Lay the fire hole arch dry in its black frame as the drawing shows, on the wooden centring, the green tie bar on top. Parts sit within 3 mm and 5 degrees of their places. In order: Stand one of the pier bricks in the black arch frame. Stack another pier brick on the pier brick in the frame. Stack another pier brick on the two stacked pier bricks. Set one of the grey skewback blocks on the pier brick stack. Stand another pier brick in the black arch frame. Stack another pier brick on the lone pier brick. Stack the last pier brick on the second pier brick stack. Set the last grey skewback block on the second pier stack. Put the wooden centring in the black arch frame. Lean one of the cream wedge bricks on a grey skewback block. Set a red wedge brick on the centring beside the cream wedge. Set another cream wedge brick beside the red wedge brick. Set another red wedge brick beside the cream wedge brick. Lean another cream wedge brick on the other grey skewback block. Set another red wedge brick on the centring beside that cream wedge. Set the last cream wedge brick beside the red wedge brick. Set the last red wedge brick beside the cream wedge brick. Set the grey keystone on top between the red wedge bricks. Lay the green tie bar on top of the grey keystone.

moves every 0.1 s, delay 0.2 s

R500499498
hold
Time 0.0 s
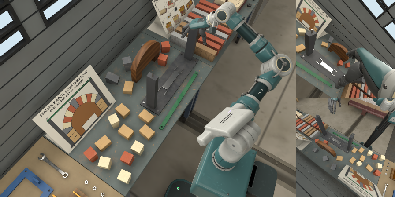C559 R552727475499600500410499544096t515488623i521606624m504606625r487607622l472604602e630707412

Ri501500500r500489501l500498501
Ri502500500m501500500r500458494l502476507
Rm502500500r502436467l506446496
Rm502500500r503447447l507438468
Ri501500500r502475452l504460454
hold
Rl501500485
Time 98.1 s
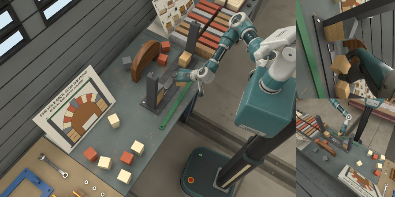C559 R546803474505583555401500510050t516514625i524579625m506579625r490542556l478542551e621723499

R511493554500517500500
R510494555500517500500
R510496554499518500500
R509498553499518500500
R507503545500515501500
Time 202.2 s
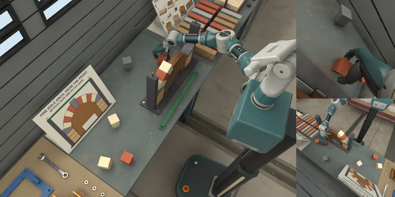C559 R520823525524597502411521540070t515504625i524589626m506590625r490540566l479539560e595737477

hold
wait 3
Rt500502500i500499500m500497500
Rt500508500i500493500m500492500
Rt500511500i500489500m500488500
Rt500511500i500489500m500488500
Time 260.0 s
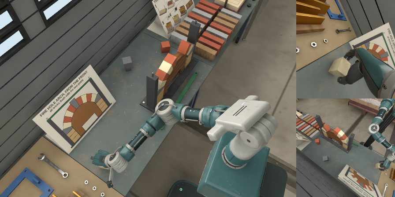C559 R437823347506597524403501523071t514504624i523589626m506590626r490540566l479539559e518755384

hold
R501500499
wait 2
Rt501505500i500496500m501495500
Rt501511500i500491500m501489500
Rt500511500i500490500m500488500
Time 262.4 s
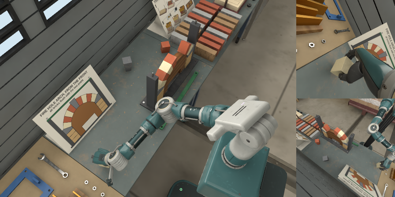C559 R437813349506597522403501524050t515515625i524580625m506579626r490542557l478541552e518751389

R501447519495504501500e503478524
R501448519494504501500e505479523
R500448521494505502500
R500449523494505502500
R501450526493506502500
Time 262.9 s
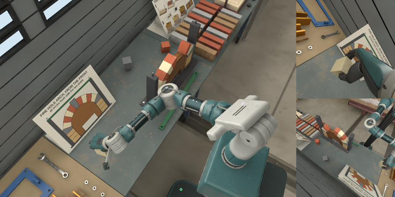C559 R437788358504599512405500530050t515515625i524580625m506579626r490542556l478542551e521740401

R502453528493506502500
R502458531493506503500e513482521
R501465531494505503500
R500478520
hold
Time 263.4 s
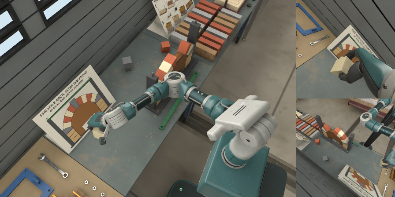C559 R437766373500600500408500539050t515515625i524580625m506579626r490542556l478542551e527732411

hold
hold
R501498499
B500499500
B500496500
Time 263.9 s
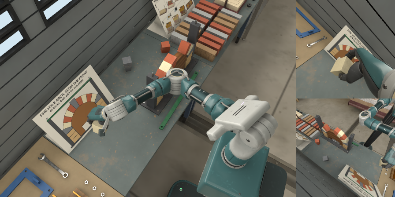C559 R437764375500600499408500540050t515515625i524580625m506579626r490542556l478542551e527731412

B500492500
B500487500
B500482500
B500478500
B500474501
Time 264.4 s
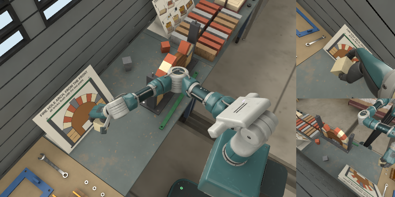C559 R439764379500600500408500540050t515515625i524580625m506579626r490542556l478542551e530731416

B500470501
B500466501
B500462500
B500459500
B500455501
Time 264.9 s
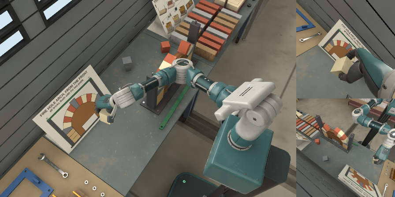C559 R446764393500600499408500540050t515515625i524580625m506579626r490542556l478542551e537731430

B500453501
B500450501
B499448500
Rt502539488m500479494r500501500 B499445501
B500443501
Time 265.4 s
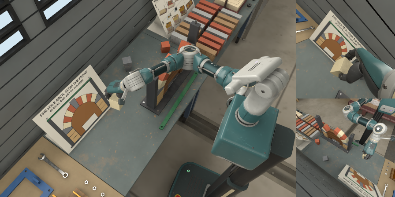C559 R457764414500600499408500540050t515515625i524579625m506579626r490542556l478542551e547731452

B500442501
B500441501
B500440501
R501498497 B500439501
B500439501
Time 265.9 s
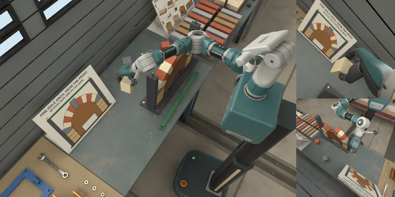C559 R470764440500600499408500539050t515515625i524579625m506579626r490543556l478542551e560731478

B499440501
B500440501
B500441501
B500442501
B499445501
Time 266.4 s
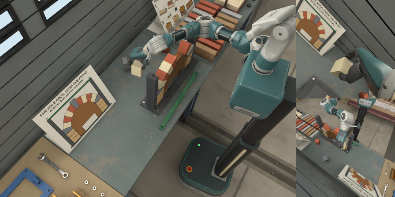C559 R483764467500600499408500539050t515515625i524579625m506579626r490543556l478542551e573731505

B500446501
B500448501
B500451501
B500454501
B500455503
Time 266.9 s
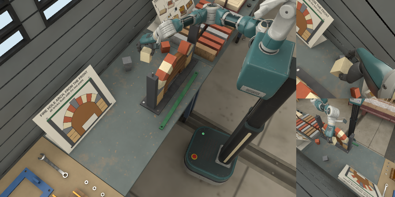C559 R493764491500600500408500539050t515515625i524579625m506579626r490543556l478542551e585731529

B499455507
B496458505
B494462501
B497469496
B501476497
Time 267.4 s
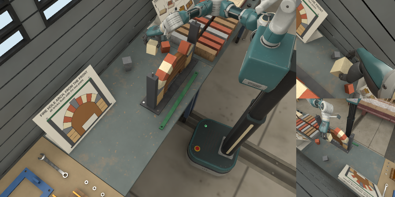C559 R507760504498600501407498537050t515515625i524579625m506579626r490543556l478542551e598731551

B505482501
B506489503
B502492498
B499494498
hold
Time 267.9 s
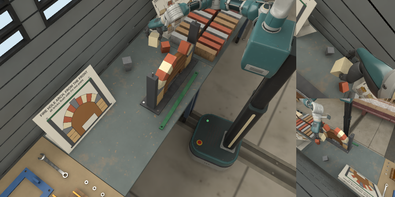C559 R505764513500600500407500537050t514515625i524579625m506580626r490543556l478542551e597731557

Rt505539487i497480496
hold
hold
hold
hold
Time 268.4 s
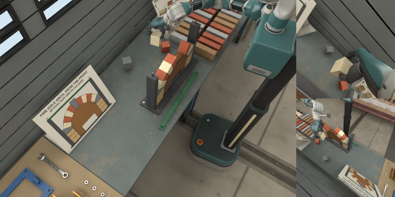C559 R507764517500600500408500538050t516515624i523580625m506579626r490543556l478542551e599731558

hold
hold
hold
R516495496
R531492493
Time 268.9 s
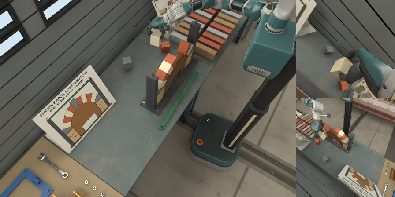C559 R507764517500600500408500538050t516515624i523580625m506579626r490543556l478542551e599731558

R544491493498501501500
R548495494495503502500t502539488m501479493
R549497491491506503500e519508509
R548500487489508504500e517510505
R545505483490510504500e513513502
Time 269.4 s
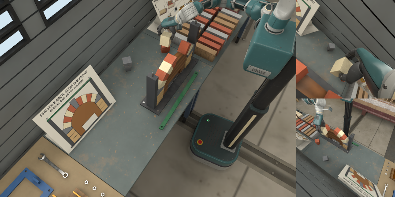C559 R526761513496600494409499542050t515515624i523579625m507579626r490543556l478542551e610734565

R542512483492510504500
R535515485494509503500
R527515489495508502500
R515509494
R506504498
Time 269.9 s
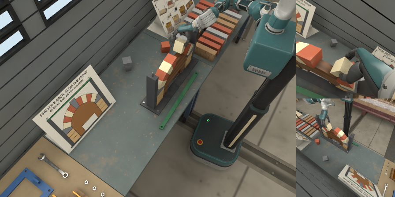C559 R544766504488598483417499556050t515515624i523579625m507579626r490543556l478542551e620741566

hold
hold
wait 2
R502500502
R503501503
R503502504
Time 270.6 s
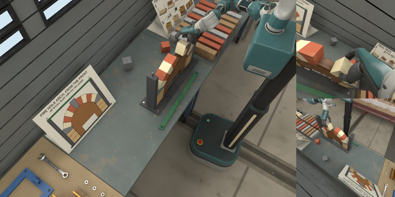C559 R545767503488598482418500557050t515515624i523579625m507579626r490543556l478542551e621741566

R503501503
hold
hold
R500491501
R497483502
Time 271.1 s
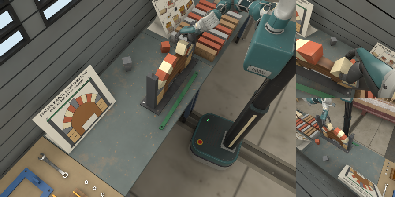C559 R545767504488598482418500557050t515515624i523579625m507579626r490543556l478542551e622741566

R488486503499501501500
R483498504499501502500
R496505503499501502500
R514507501499501502500t504539488i498480497m499479494e500504498
R519505500e500502499
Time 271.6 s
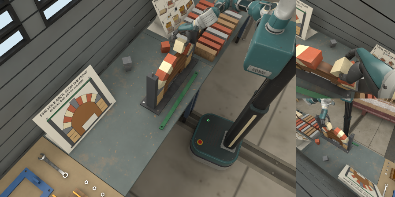C559 R540763505486597482418499558049t515515624i523579625m507579626r490543556l478542551e619741566

hold
hold
hold
hold
hold
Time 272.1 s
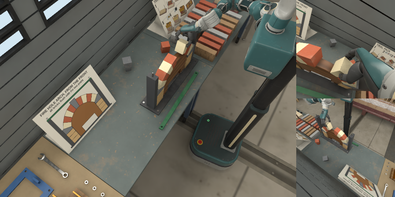C559 R545765505485597481419499558050t515515624i523579626m507579626r490543556l478542551e622741567

R504507504500500501500
R505514506499499502500
R505517506
R505513506
R504510504
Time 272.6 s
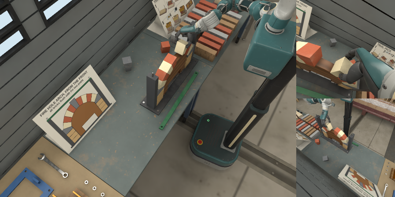C559 R545769506484597480418498557050t515515624i523579626m507579626r490543556l478542551e626742568

R503508504
R503505504499500501500
R503505504
R503504503500500500500
R502504502
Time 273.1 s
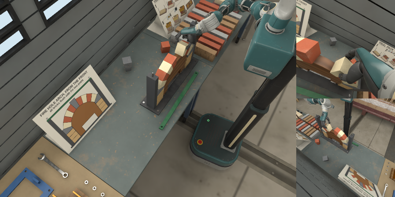C559 R546772507483596480418497557050t515515624i523579626m507579626r490543556l478542551e630743568

hold
hold
R502500501500500500500
hold
hold
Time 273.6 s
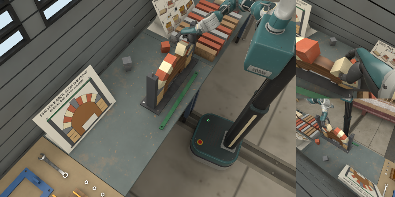C559 R546772507483596480418498557050t516515624i523579626m507579626r490543556l478542551e630743568

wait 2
Rt502526494i499487498m499486496
Rt500506500i500497500m500496500
Rt500499500i500501500m500501500
R502501501t500499500i500502500m501501500
Rt500499500i500502500m500502500
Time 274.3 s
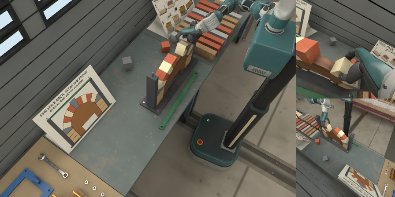C559 R546772508483596480418498557052t515513624i524580626m506580626r490543556l478542551e630743568

Rt500498500i500502500m500502500
Rt500493500i500506500m500506500r500499502l500499501
Rt500490500i500511500m500511499r500500504l501498505
Rt500493500i500508500m500507499r500499505l500499504
Rt500497500i500502500m500503500r500499503l501498504
Rm500499500r500497504l500499504
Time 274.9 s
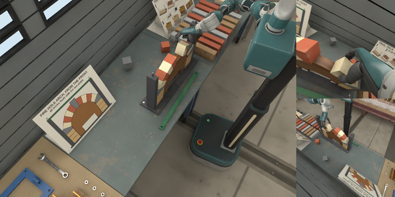C559 R546772507483596480418498557070t515505624i524590626m507589626r490542559l478540553e630743568

Rt500501500l501499504
Rr500498503
Rr500500502
Rl500500501
Rr500501501
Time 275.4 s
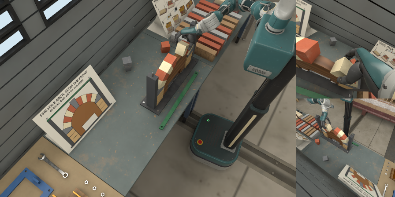C559 R546772507483596480418498557071t515504624i524590626m507590626r490540565l479539559e630743568

R501495503r500501501
R501487506
R498478514r500500501
R494473523
R487476534501497499500
R480484542502492498500
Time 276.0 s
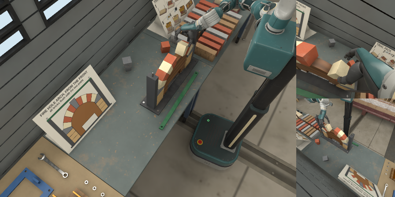C559 R545764512483596480418497557071t515504624i524590626m507590626r490540566l478539559e630738570

R475496546503488498500
R472507546503485498500
R471517542504483498500e491495500
R470524538504483499500
R471531534505483499500
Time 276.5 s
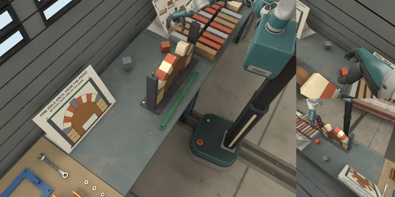C559 R532763534491598482408499539071t515504624i524590626m507590626r490540566l478539559e634731574

R472536531505483499500
R476541528506482499500
R480544525506482499500
R490548521506482499500
R501549517507483500500
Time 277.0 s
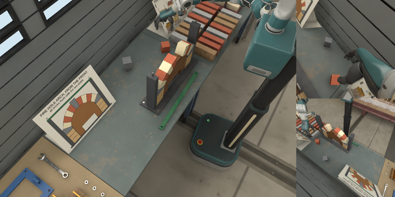C559 R519780550498599488400499509071t515504624i524590626m507590626r490540566l478539559e627735571

R515550512507485500500
R524549507506487500500
R524544504505490500500
R516538501503494501500
R508526500501497500500e496507495
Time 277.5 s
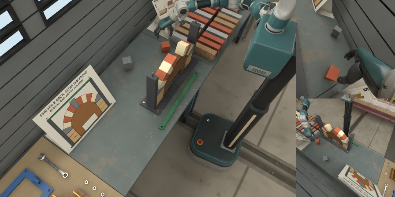C559 R524804556500600499401500484071t515504624i524590626m507590626r490540566l478539559e630741569

R503513500500499500500e493502497
R501502501
hold
hold
R502511501
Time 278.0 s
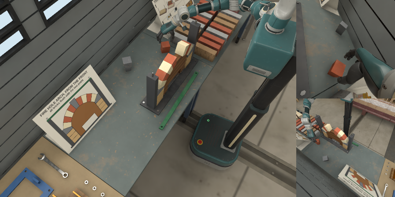C559 R526810555500600500402500482071t515504624i524590626m507590626r490540566l478539559e630743568

R502521502501500501500
R502527501
R501523501
R502520500
R502516501
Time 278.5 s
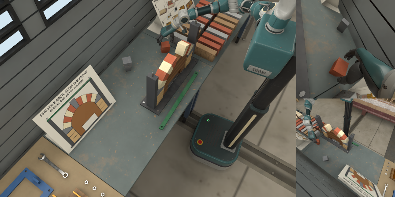C559 R526819556500600501402500482071t515504624i524590626m507590626r490540566l478539559e629746566

hold
R501504501
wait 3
Rt500505500i500497500m500494500
Rt500511500i500491500m500489500
Rt500512500i500490500m500488500
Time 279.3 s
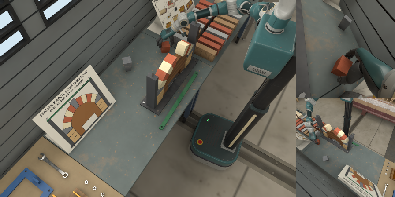C559 R526823556499600501402500482071t515504624i524590626m507590626r490540566l478539559e629748565

Rt500511500i500490500m500488500
Rt500505500i500489499m500502499
Rt500506499i500498499m499496498
Rt501522497i499492499m499490497r500500497l501501498
Rt503536491i498485498m499482496
